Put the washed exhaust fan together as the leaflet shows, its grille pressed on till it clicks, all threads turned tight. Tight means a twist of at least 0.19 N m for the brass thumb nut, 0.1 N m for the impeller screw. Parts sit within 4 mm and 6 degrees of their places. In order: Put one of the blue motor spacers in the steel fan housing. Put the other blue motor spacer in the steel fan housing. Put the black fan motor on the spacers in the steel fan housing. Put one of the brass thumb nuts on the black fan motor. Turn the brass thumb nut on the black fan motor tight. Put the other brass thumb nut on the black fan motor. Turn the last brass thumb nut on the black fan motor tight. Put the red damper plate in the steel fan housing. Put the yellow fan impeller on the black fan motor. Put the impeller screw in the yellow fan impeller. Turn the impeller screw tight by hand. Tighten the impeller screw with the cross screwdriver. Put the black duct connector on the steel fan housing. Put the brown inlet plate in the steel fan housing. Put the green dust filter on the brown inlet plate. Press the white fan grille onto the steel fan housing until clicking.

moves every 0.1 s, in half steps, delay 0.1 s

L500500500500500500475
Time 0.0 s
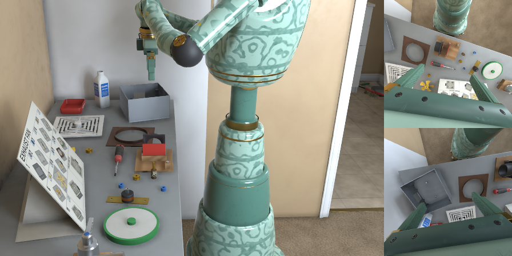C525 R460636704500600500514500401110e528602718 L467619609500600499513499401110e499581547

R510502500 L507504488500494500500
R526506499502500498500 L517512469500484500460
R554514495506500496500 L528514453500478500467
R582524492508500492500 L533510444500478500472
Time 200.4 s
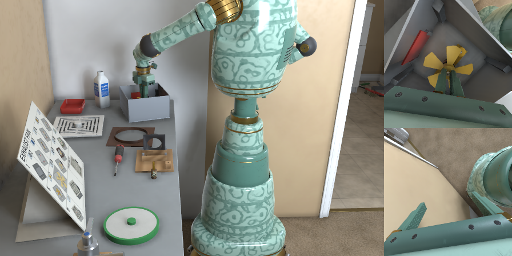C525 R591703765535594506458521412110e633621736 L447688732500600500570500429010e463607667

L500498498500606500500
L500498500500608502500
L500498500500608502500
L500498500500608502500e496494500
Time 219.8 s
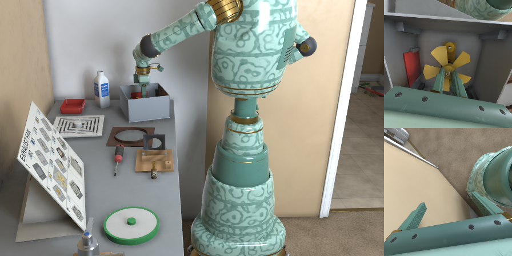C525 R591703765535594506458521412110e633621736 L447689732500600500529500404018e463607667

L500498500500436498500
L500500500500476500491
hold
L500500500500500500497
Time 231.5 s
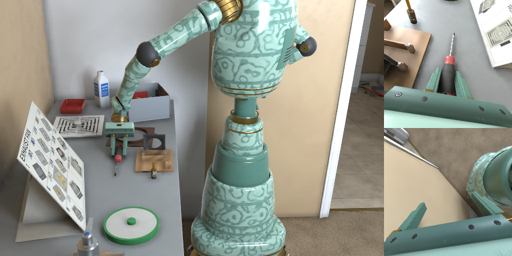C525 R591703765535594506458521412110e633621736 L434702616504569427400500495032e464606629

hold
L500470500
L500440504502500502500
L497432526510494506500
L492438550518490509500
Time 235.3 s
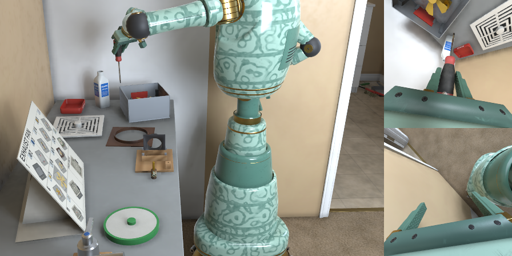C525 R603703760535593503453521414110e646621726 L425629724455577545429501429032e461579628

B452499456
B463499465
B479499479
hold
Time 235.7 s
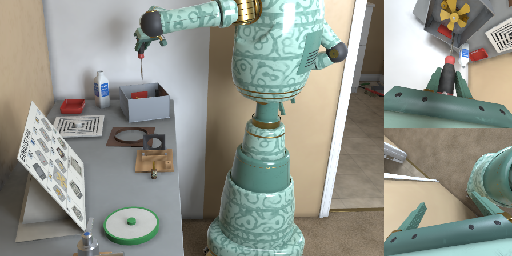C525 R627703746535594500443521420110e663621710 L447628731460577551421500438032e469579632

hold
hold
hold
hold
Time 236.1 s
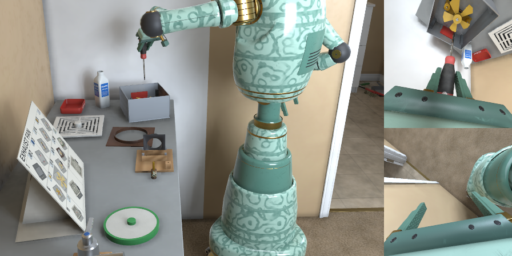C525 R627703746535594499443521421110e663621710 L446629733461577551421500439032e469579632

hold
hold
L498536498
L498570496
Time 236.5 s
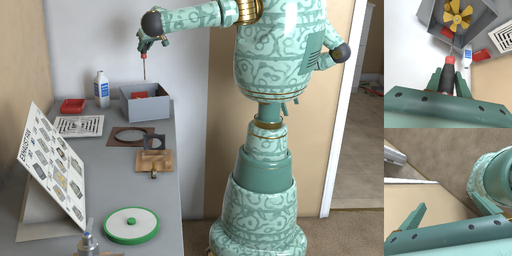C525 R627703746535594499443521421110e663621710 L446629732461577551421500439032e469581632

L500584496
L500574498
L502556498
L502536500
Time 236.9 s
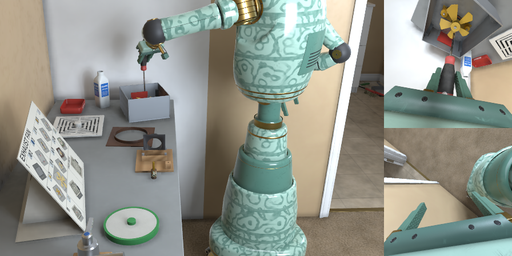C525 R627703746535594499443521421110e663621710 L446644732461577551421500439032e470587633

L502516500
hold
hold
hold
hold
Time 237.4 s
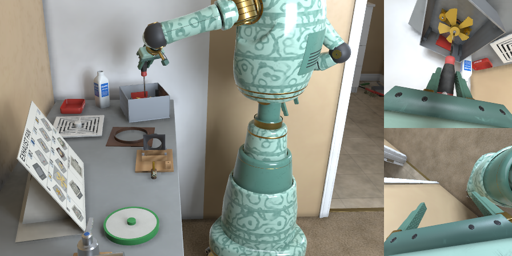C525 R627703746535594499443521421110e663621710 L446649732461577551421500439032e471590633

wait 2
L500500500
L498504502502500502500
L498508502
L498510502502500504500
L500510502
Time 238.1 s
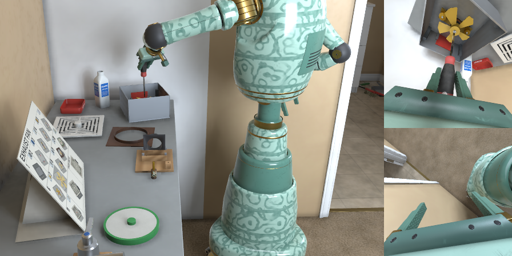C525 R627703746535594499443521421110e663621710 L446650732460576551421500439032e471590633

L500510502502500502500
L498510500
L498510500
L500510500
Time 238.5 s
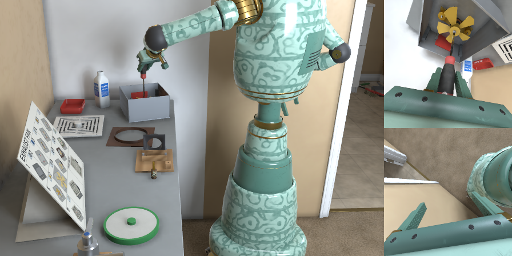C525 R627703746535594499443521421110e663621710 L445652732459575552421500439032e472592634

L500500500
hold
hold
hold
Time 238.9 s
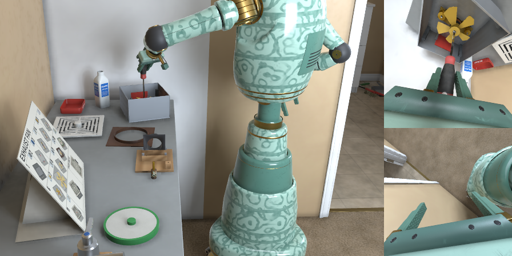C525 R627703746535594499443521421110e663621710 L445652732459575552421500439032e472592634

hold
L500498500
hold
L500502500
L500508500
L500510500
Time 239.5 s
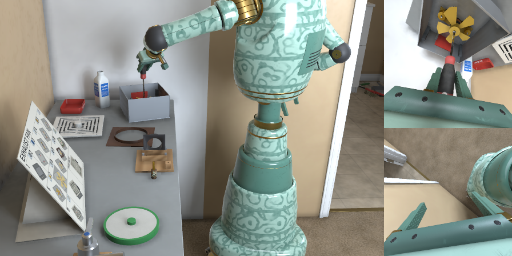C525 R627703746535594499443521421110e663621710 L445652732459575552421500439032e472592634

L502512500500502502500
L500512498500514500500
L500512502498526500500
L498510500498530498500
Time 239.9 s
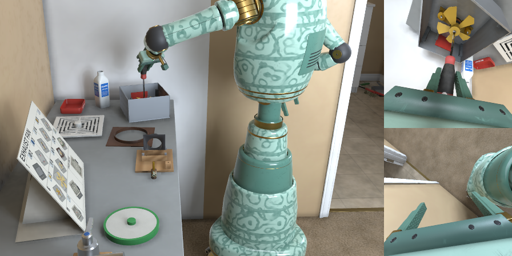C525 R627703746535594499443521421110e663621710 L445653732462574556417500444032e472591632

L500510500498532500500
L500510500498532500500
L500508500498532500500
L500510500498532500500
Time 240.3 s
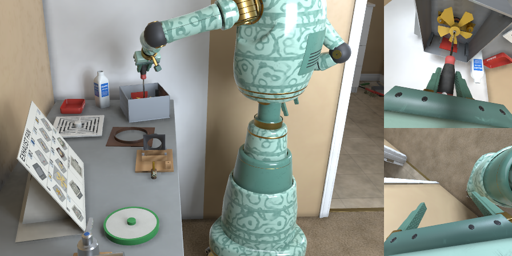C525 R627703746535594499443521421110e663621710 L446653733477574563406500465032e470587631

L502510500498532502500
L500510498498532502500
L500510498498528502500
L500510498498516502500
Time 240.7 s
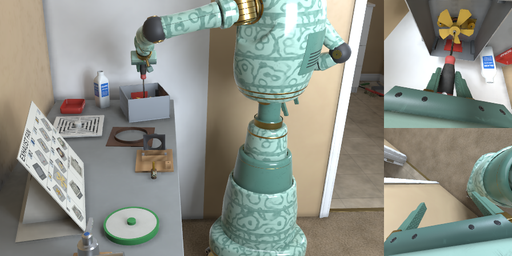C525 R627703746535594499443521421110e663621710 L446653733490574566401500485032e470584632

hold
L498512498
L500512498498502502500
hold
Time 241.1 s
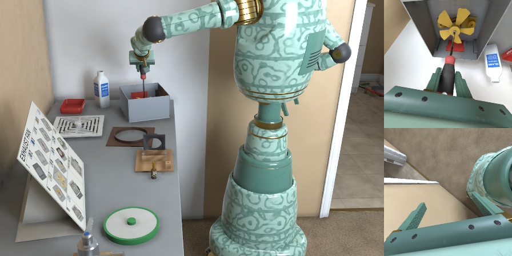C525 R627703746535594499443521421110e663621710 L446653733495574567400500492032e470584632

hold
L498500500500500500500
L498494500498502500500
L496482500
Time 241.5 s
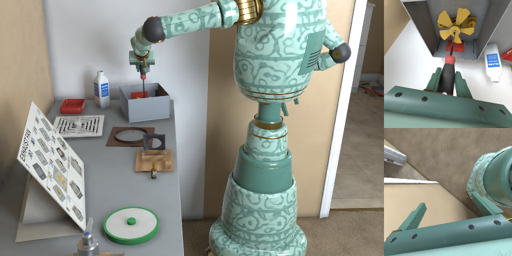C525 R627703746535594499443521421110e663621710 L446653733495574567400500493032e470584632

L498454498
L502424498500500502500
L520436491492500500500
L531456486486500497500
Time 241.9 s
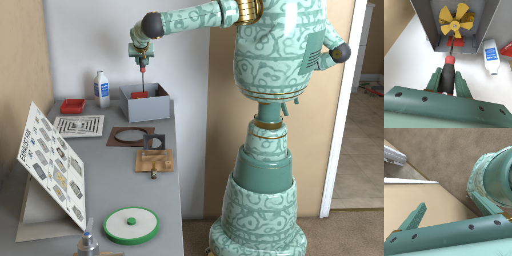C525 R627703746535594499443521421110e663621710 L446643732495575566400499493032e469580630

L553480477476498495500
L570496467468498494500
L578504462464498494500e495462516
L582506462462498494500
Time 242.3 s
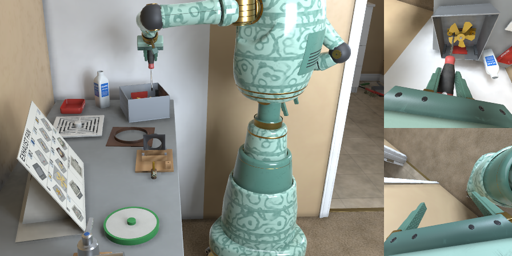C525 R627703746535594499443521421110e663621710 L458639727496586551400501491032e469573629

L580506462462498494500
L582506460462498494500
L580506462460498492500
L578504460462498492500
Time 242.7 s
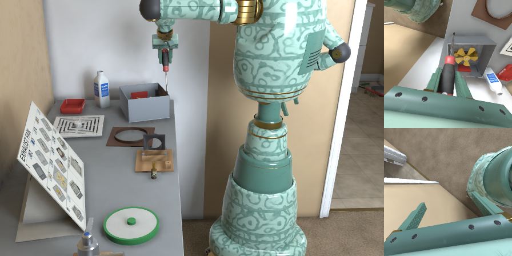C525 R627703746535594499443521421110e663621710 L477639718500598522401502489032e467564637

L574504462464498494500
L567502467468498496500
L549500476476498497500
L531502486484500497500
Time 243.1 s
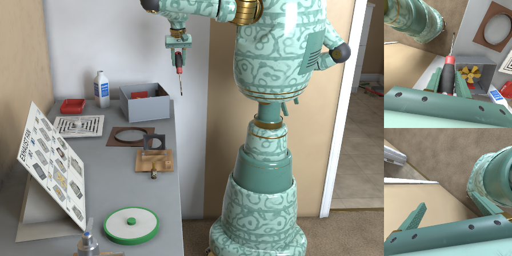C525 R627703746535594499443521421110e663621710 L489640712502600502401502487032e467560645

L516502493
L506500496
L502498498
hold
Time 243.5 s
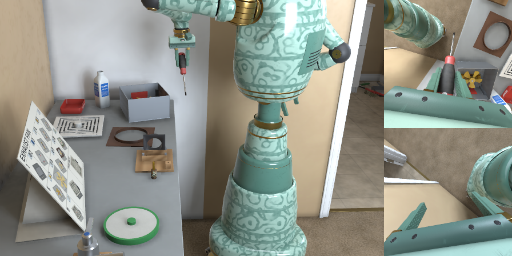C525 R627703746535594499443521421110e663621710 L492640710503600497401503487032e467559648

hold
Le498528492
Le495562478
Le497576476
Le503580484
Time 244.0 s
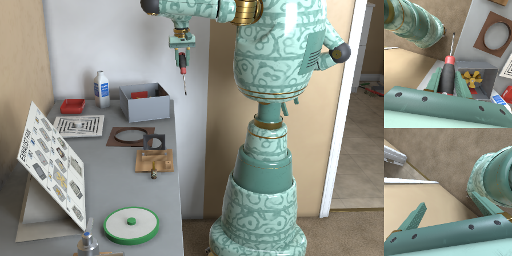C525 R627703746535594499443521421110e663621710 L492640710503600497401503487032e467565646

Le507578486
Le512576491
L500500500e514572493
Le518574497
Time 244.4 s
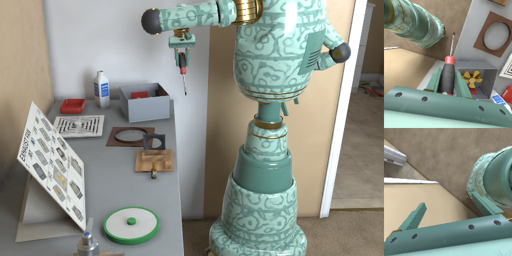C525 R627703746535594499443521421110e663621710 L492640710503600497401503487032e468581643

Le522572499
L500500500e524568503
Le526566507
Le524554507
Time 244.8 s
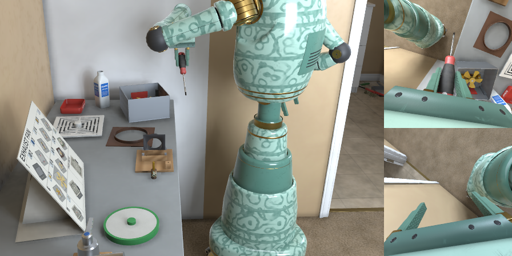C525 R627703746535594499443521421110e663621710 L492640710504600497401503487032e472597643

hold
hold
hold
L498498500500498500500
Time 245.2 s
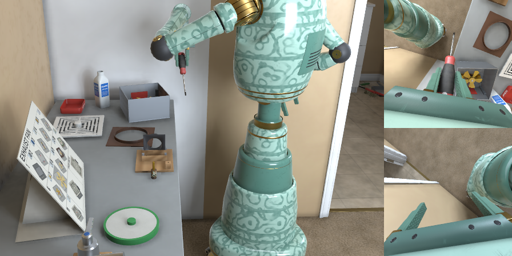C525 R627703746535594499443521421110e663621710 L492640710504600497401503487032e476603643

B505501496
B512501490
B519502485
B525503480
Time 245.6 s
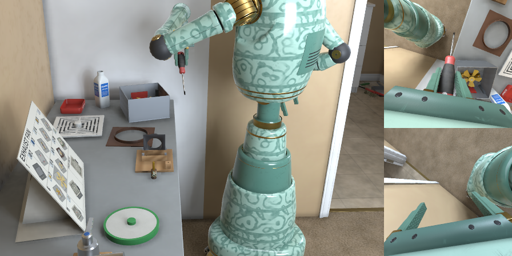C525 R626703746535594499442521421110e661621710 L490640712503600497401503487032e473603646

B529503476
B532503474
B533503474
B532504474
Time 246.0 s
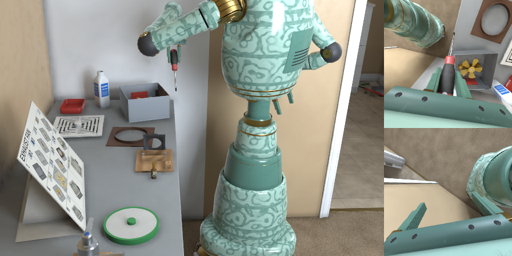C525 R620703750535594497437521425110e652621712 L481640725503600497400503494032e460603660

B529503476
B526503479
B520502484
B512502490
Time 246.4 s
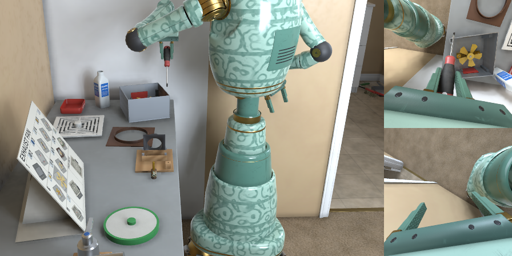C525 R613703754535594494431521430110e643621713 L473640740503600496400503501032e447603676

B505501495
hold
hold
hold
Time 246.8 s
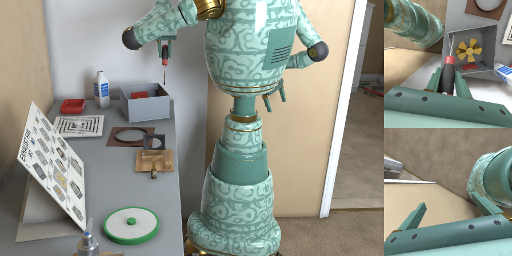C525 R611703755535594493430521432110e640621714 L471640743503600496400503503032e444603680

hold
hold
hold
L497504482498500500500
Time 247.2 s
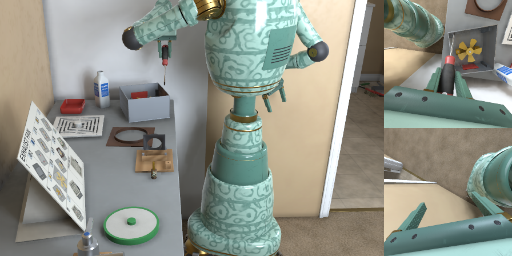C525 R611703755535594493430521432110e640621714 L471640743503600496400503503032e444603680

L490514460494500500500
L479526433488498501500
L472534411484498501500e498500426
L471538399482498501500e504502416
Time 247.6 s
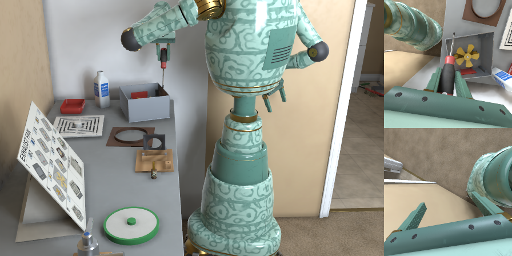C525 R611703755535594493430521432110e640621714 L469643735503600492400503502032e443603673

L473538397482500501500
L471540395480500501500
L467540397480498501500
L469536397482498501500e518486419
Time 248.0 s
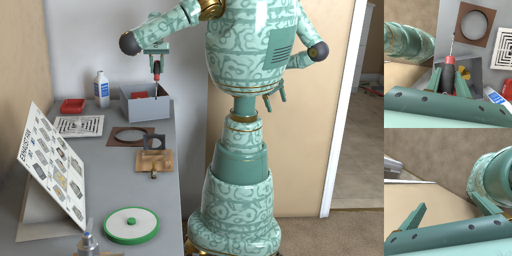C525 R611703755535594493430521432110e640621714 L463652713503598479400503501032e445602654

L469536397482498501500
L469538397482498501500
L467538397482498501500
L469538397482500501500
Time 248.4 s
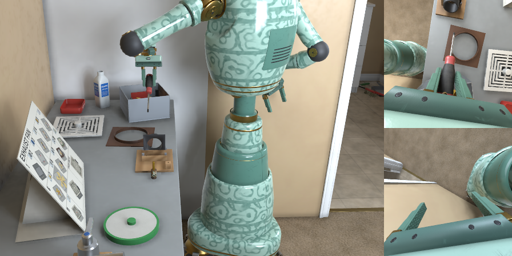C525 R611703755535594493430521432110e640621714 L456660691503594466400503499032e449598638

L471536397482500501500
L469536397482498501500
L469536397482498501500
L469538397482498501500
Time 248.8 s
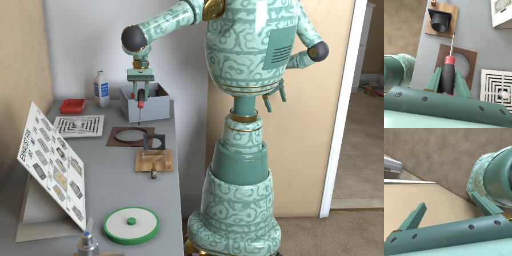C525 R611703755535594493430521432110e640621714 L448669666503588453400502498032e452589626

L471538399482500501500
L471536401482500501500
L469536399482498503500
L467536397482498501500
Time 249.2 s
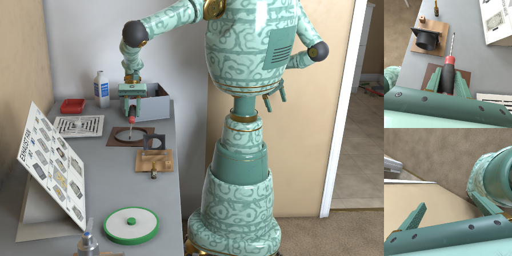C525 R611703755535594493430521432110e640621714 L443677646503582443400502497032e454586623

L471536399482500501500
L471536401484500501500
L472540409484498503500
L479554441488498503500
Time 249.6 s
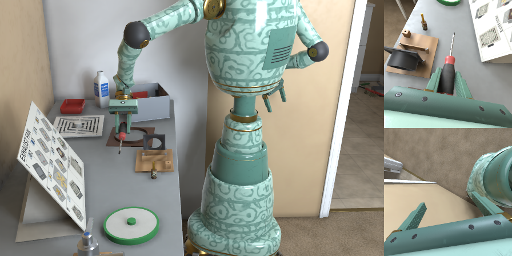C525 R611703755535594493430521432110e640621714 L435686622504573432400501495032e456589621

L491564470
L498556492
L500542502
L502522504
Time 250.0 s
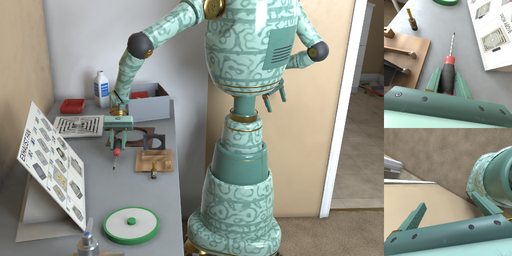C525 R611703755535594493430521432110e640621714 L433697615504570429400500495032e458598624

hold
hold
L500498502
hold
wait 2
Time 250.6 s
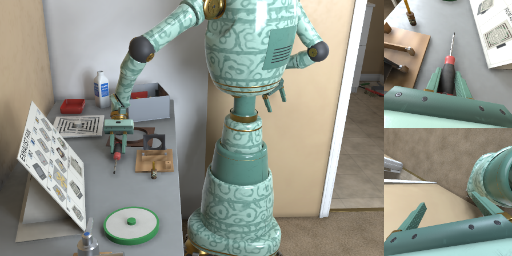C525 R611703755535594493430521432110e640621714 L433700615504570429400500495032e458600625

L500502500
L502508502498502500500
L502510502
L500510502
L500510500
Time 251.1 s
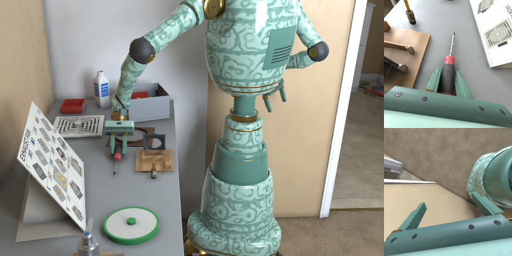C525 R611703755535594493430521432110e640621714 L434701616503570429400500496032e459602626

L500510500
L500510500
L500498500
hold
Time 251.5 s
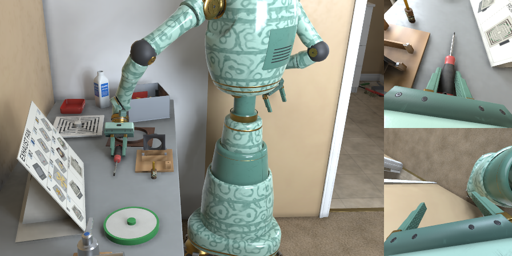C525 R611703755534594493430521432110e640621714 L433703616503569428400500496032e459604627

hold
hold
hold
hold
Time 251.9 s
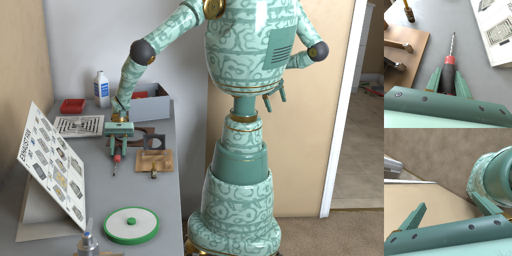C525 R611703755535594493430521432110e640621714 L433703616503570429400500496032e459603626

L500500500500500498520
hold
hold
hold
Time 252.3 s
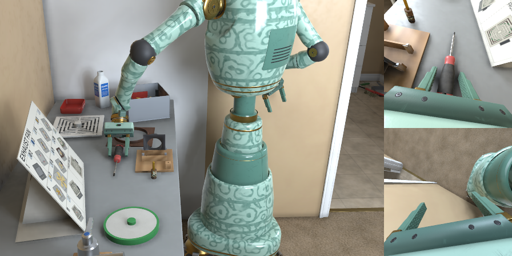C525 R611703755535594493430521432110e640621714 L433703616504570429400501496052e459603626

L500494502
L502474502
L502450500
L500420498504500500500
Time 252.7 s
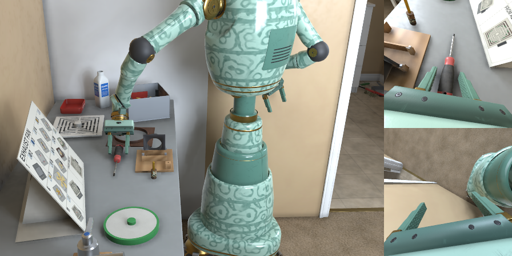C525 R611703755535594493430521432110e640621714 L434699616503570429400501496052e458601625

L500400500510500502500
L500394504522500501500
L504398506532498500503
L514408509538498500500
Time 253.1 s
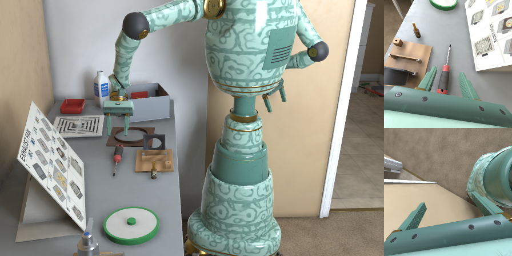C525 R611703755535594493430521432110e640621714 L433678616502578437400500496052e455579619

L529424515538498500508
L557456519538498500500
L581484524540498500510
L595498526540498500500
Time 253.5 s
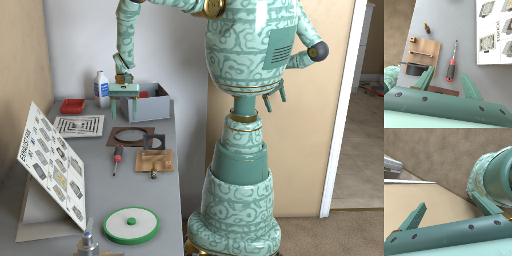C525 R611703755535594493430521432110e640621714 L442666620501592461400500496074e456549620

L597500527540498500510
L599502527538498500500
L589510526534500500500
L557536517522500501500
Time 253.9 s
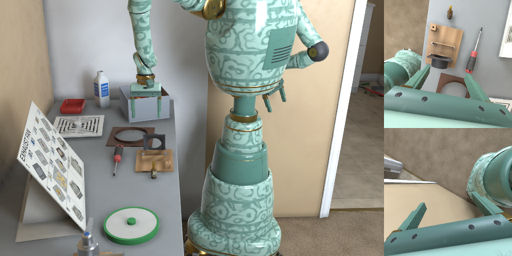C525 R611703755535594493430521432110e640621714 L464667626500600490400500495084e464541614

L524554507510500500500
L504538502
hold
L500500500500500500500
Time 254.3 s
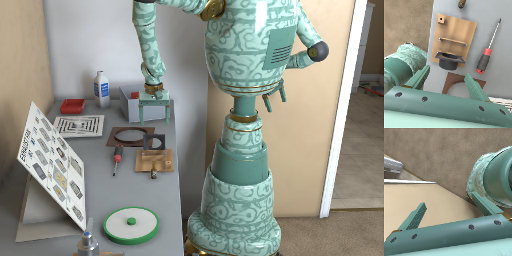C525 R611703755535594493430521432110e640621714 L467674627500600495400500495084e464549612

hold
hold
hold
hold
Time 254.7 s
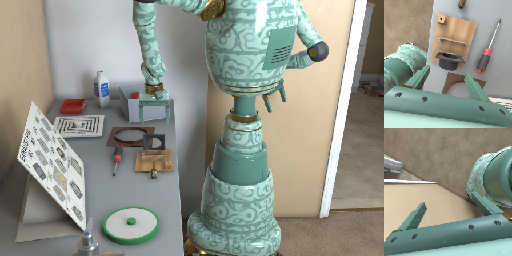C525 R611703755535594493430521432110e640621714 L468674626500600495400500495084e464549612

hold
L500522498498498500500
L498546496498496500500
L496564494498498500500
